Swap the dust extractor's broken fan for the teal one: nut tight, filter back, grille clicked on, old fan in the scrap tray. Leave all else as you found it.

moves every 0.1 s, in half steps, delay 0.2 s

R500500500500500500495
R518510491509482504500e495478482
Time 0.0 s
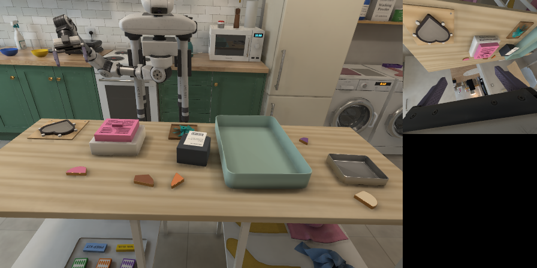C529 R357566529536566434592488538110e359596622

R545526477525452512491
R561538464534432521500e501388457
R564540464532426527495e512360462
R557536469529428532500e521366451
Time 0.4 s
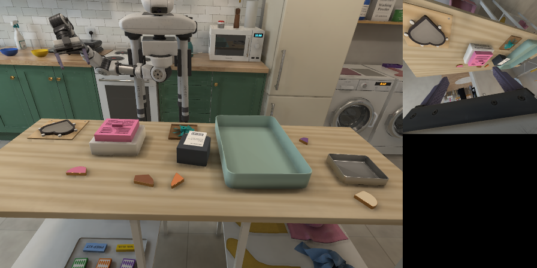C529 R365571524546577456578488562101e358585614

R555536465525428534496e519406423
R550538462520428538500e516442409
R549536461513426541495e522446418
R548534458508426542500e525450428
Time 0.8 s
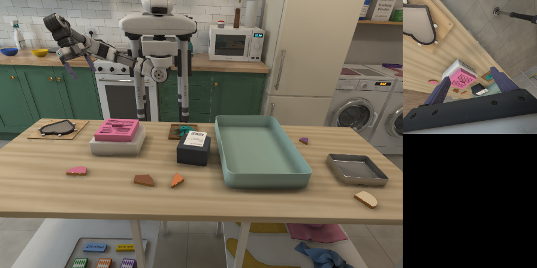C529 R377579517537593495540489591092e362564600

R548532455502426543496e522466433
R545534451496426541500
R545534448490426539495e510506444
R547532445484426538500e506512456
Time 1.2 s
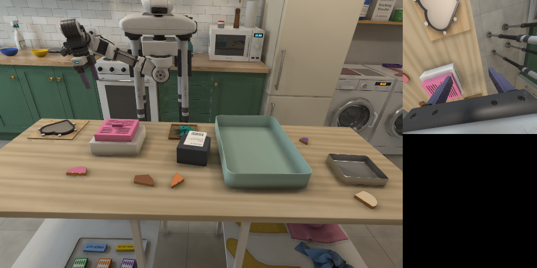C529 R387586508505599510490491599083e367557585

R549530442480426537496e505510465
R551528440475426534500
R553528440471426529495
R555528438467426523500
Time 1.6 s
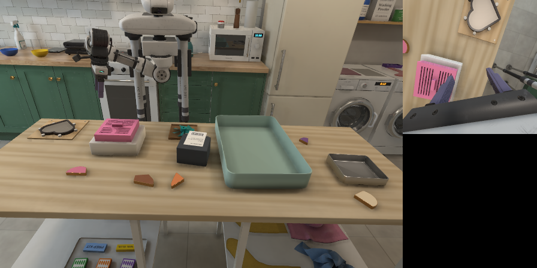C529 R397592496477597491442494581074e368559577

R557526437465426520496
R561526440463426516500
R563526439462426510497
R559524446463432504500
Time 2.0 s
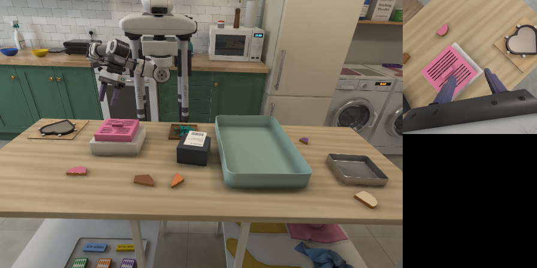C529 R409598483478586454408498540065e365567576

R549520456468444500500
R532512474478464500500
R515506489491484499500
hold
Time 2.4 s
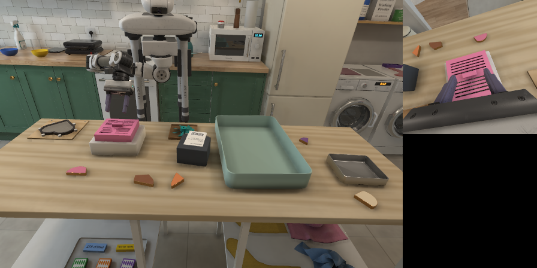C529 R420602474499573432400499501062e361580578

hold
R498500499498500499500
hold
hold
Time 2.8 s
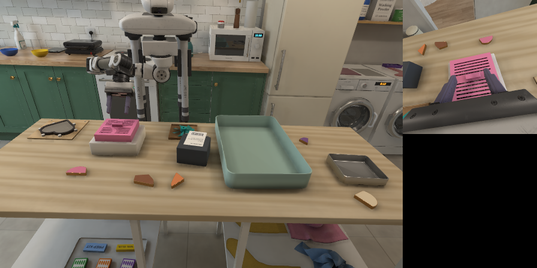C529 R420602474500572431400500499062e361582579

R500504500
R499518494
R498532489
R497538486
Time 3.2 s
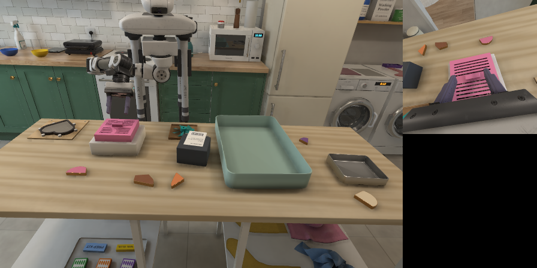C529 R420603473501572430400500499062e361582579

R496538488
R496534488
R500530490
R500518493
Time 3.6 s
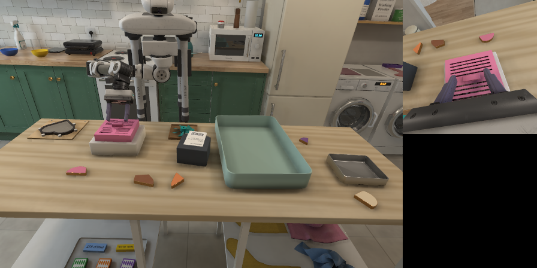C529 R419611470501572430400500499062e361586577

hold
hold
R502498501500500500460
R502500501500500500460
R500500500500500500460
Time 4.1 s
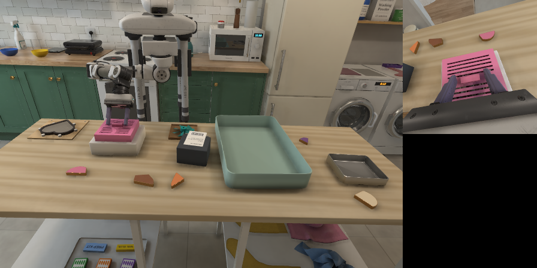C529 R419613469501572430400500499062e361587577

R500500500500500500460
R500500500500500500460
R500500500500500500490
R500500500500500500490
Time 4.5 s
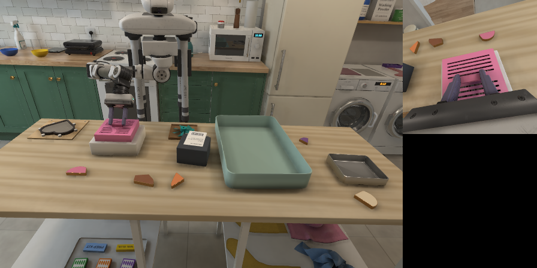C529 R420613469501572431400500499043e361587577

R500500500500500500490
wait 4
R500492500
R500484500e502496497
R500478500e503492495
R500484500e503492495
R500488500e502494497
hold
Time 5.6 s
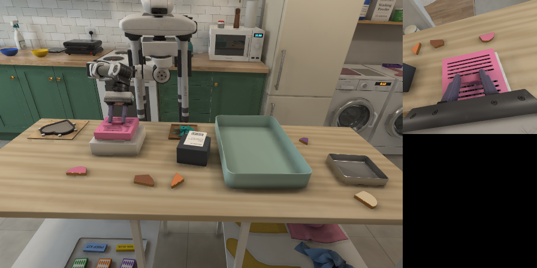C529 R420610469501572431400500499043e361586576

hold
hold
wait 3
R472474488500506500500
R442452475500510500500
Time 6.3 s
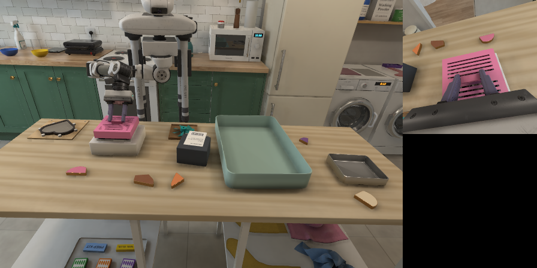C529 R420610469501572431400500499043e361586576

R417458465500510500500
R406482460500510500500
R400496458500510500500
R400500458500510500500e498514499
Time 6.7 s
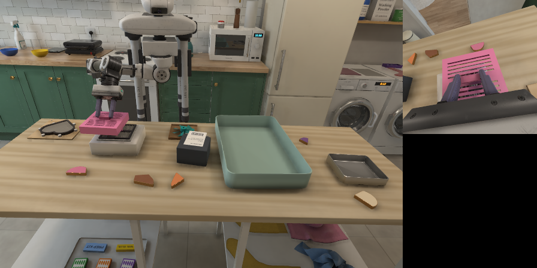C529 R404603463496572431400500506043e361583577

R400500458499508502500
R401500457499508502500
R401504457499510502500
R405514459500510500500
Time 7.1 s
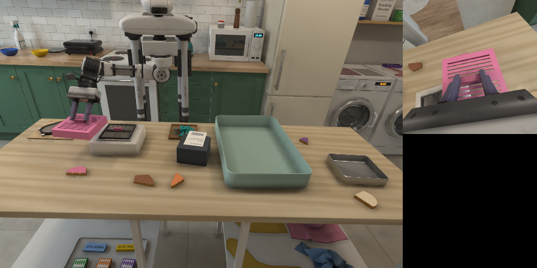C529 R383603454492572431401500512043e361585576

R419542466500512500500
R439570475499512502500
R466592486499510502500
R486598495500508500500
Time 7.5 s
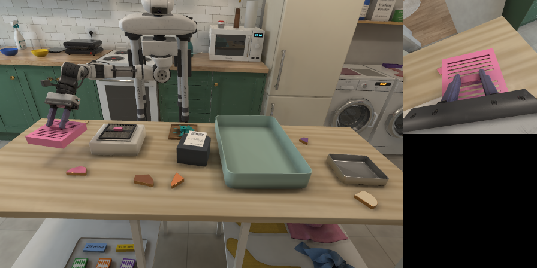C529 R366611446486572432402500520043e362589573

R497578501500506500500e500548500
R502550501e499532504
R502526501e499516504
R502514501500500500519
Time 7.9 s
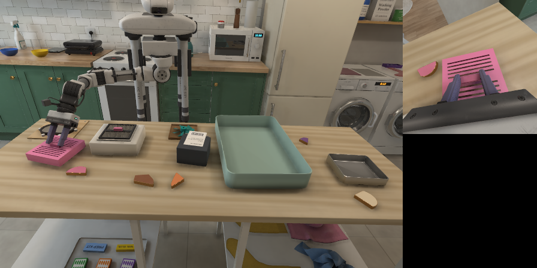C529 R364627446483572433403500524043e362598573

hold
hold
hold
hold
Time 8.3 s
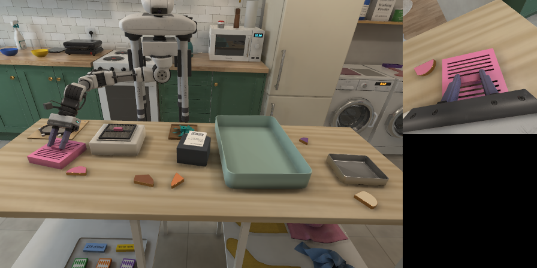C529 R364629446483572433403500524050e362599573

hold
hold
hold
R498472499
R503444502500500500494
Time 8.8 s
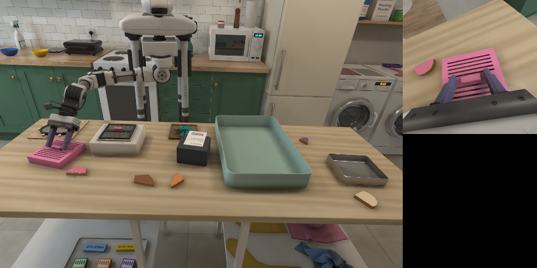C529 R364629446483572433403500524062e362599573

R529424515500496500500
R556424528503490499492
R577434540503488499500
R588450548503488499500
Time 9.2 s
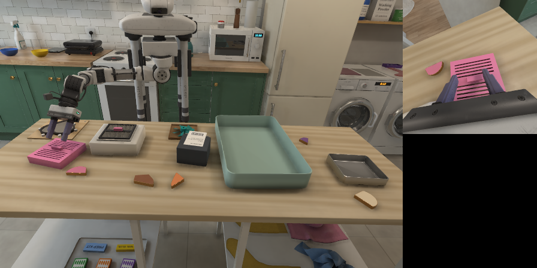C529 R370615449485572433402500521054e362591574

R593466552503488499500e494484523
R598476552503486499500e496490517
R599484553503486499500
R602486553503488499500
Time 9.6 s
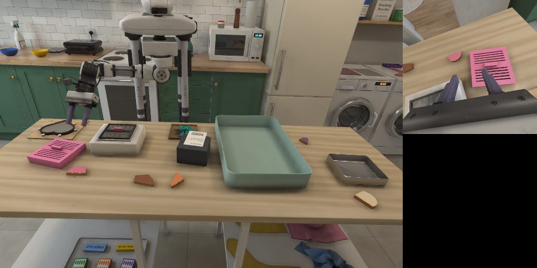C529 R389607459491574433401500512054e361586579

R602486553503488499500
R599486553501488498500
R585488546501490498500
R566492535503492499500
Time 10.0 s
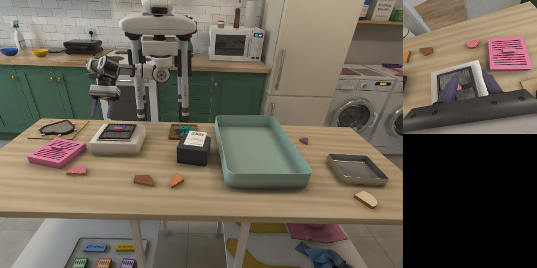C529 R410604471497574433400499504054e361582580

R538496519
R514498507
hold
R500500500
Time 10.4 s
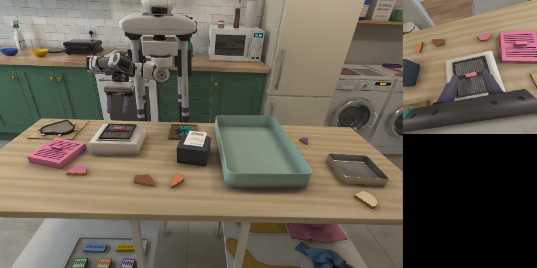C529 R419603476499575434400499500054e361580579

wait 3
R501526491
R501552481e499532487
R501564477e500542483
R501560477e500534486
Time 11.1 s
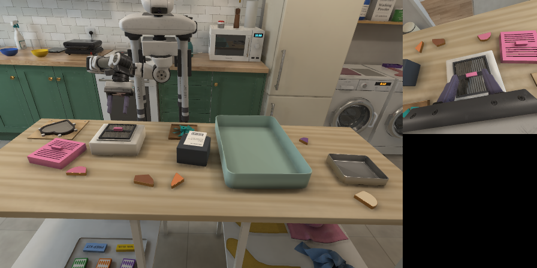C529 R420606474500575434400500500054e361583578

R502548482e501526488
R501534488e501520491
R500516493e499508497
R499506497
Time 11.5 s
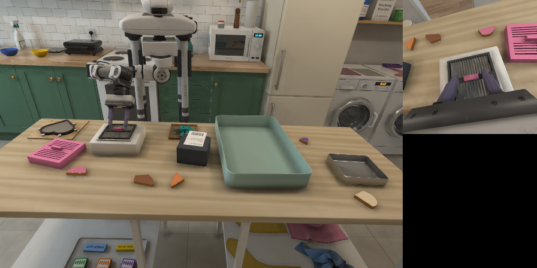C529 R420617470500575434400500500054e362589575

hold
R500500500500500500495
hold
hold
hold
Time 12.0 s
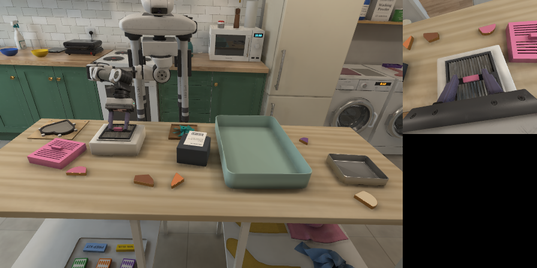C529 R420619469500575434400500500054e362589575

R500498500500500500495
hold
R500500500500500500495
hold
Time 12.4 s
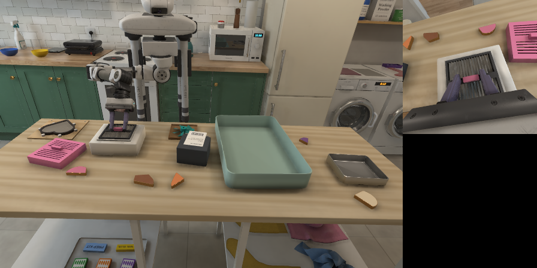C529 R420619469500575434400500500044e362589575

R500500500500500500495
hold
R500500500500498500495
hold
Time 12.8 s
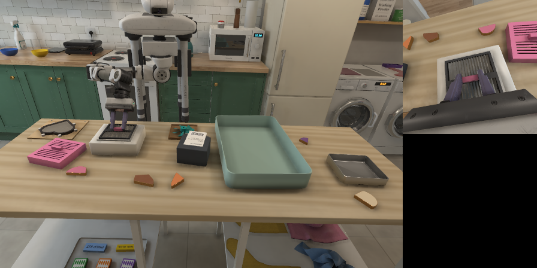C529 R420619469500575434400500500035e362589575

hold
hold
R500486500
R506468499
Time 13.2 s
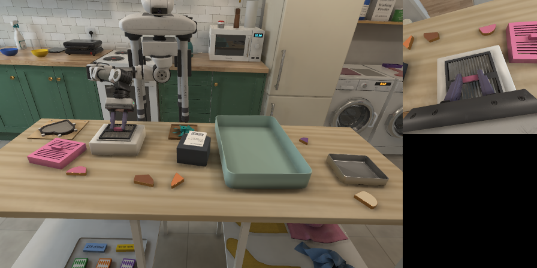C529 R420619469500575434400500500035e362589575

R528448495500504500500
R553442490500506500500
R581458485500508500500
R596480481500506500500
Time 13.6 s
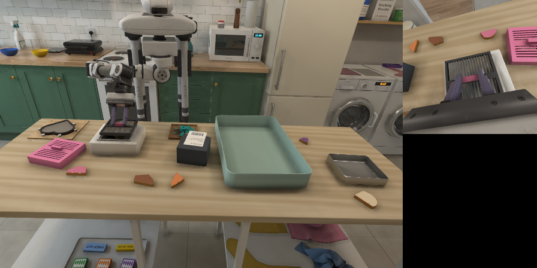C529 R425610468499575434400500502035e364582570

R604496479498506499500
R606500480498506499500e557480413
R605504482500506500500e564484413
R600514481500506500500
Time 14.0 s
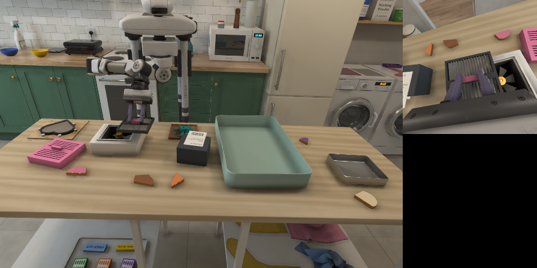C529 R446607464496575434400500507035e375576552

R582542483500506500500
R561570489500506500500
R533592494498506499500
R514598497498506499500
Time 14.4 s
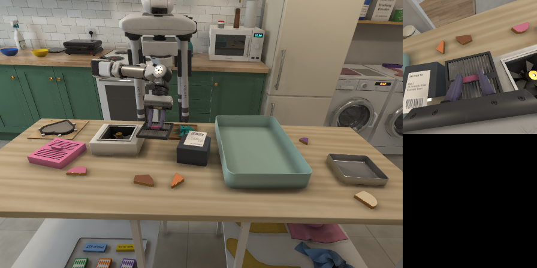C529 R464615461493575435401500511035e387576538

R502578501500504500500e503544488
R501550503
R501526503
R500514500500500500519
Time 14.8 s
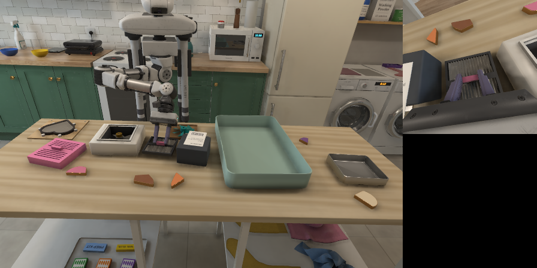C529 R465632461491575435401500514035e388584535

hold
hold
hold
hold
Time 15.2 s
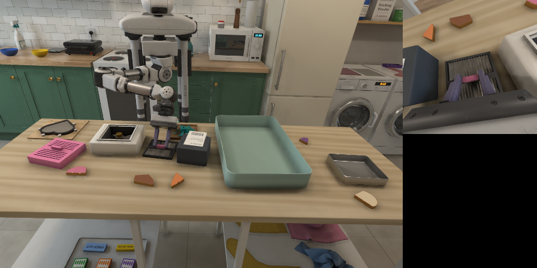C529 R465633461491575435401500514052e389585535

hold
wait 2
R500472500
R497446501503506499495
R477436506509540497500
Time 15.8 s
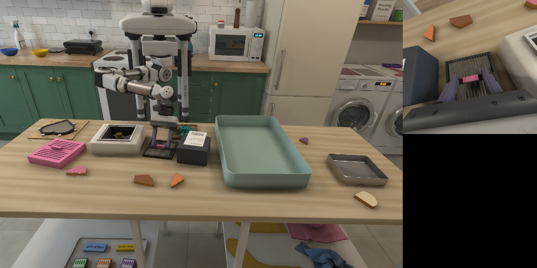C529 R465632461491575435401500514054e389584535

R459444511519576494500
R448450515522594489495e554452471
R446456519520598485500e546436486
R442462521517600482495e534432499
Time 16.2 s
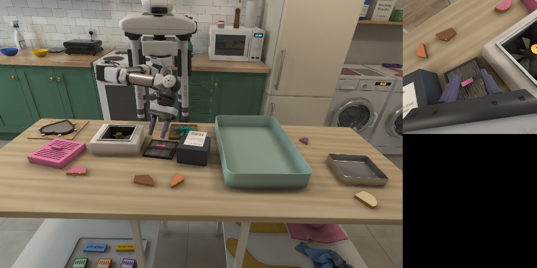C529 R458620463470583453417501555044e396575531

R442468521515598479500e521448505
R443476519511598476495
R442482518505598475500e488486514
R440490517501598474500e473486525
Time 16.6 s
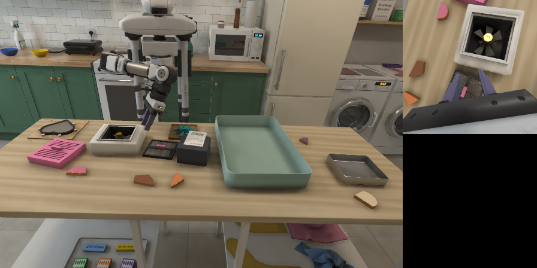C529 R446613467462592489474501596034e400564531

R437496515496596473500e461492532
R440502513491596474500e451506537
R444504510487598477500
R449506507485598480500
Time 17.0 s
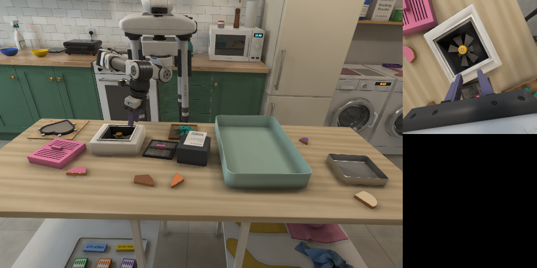C529 R434612470481598509543501590034e393563537

R453508504482594483500
R453514502483578489500
R453518502486558493500
R467516502491532496500
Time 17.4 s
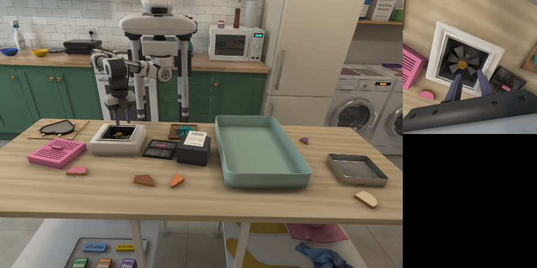C529 R424613471498600504589500545034e382565547

R489508502496512499500
R500502500
hold
R500500500500500500500
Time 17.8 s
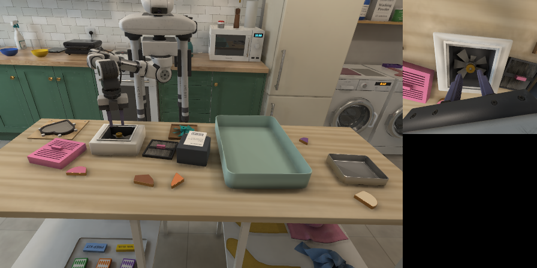C529 R419615471500600500595500531034e379566551

R500500500
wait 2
R500516500
R501534498
R501542498
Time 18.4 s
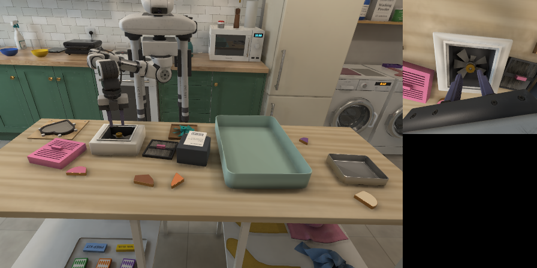C529 R419616471500600500595500531034e379566551

R503540499
R502536501
R500532500
hold
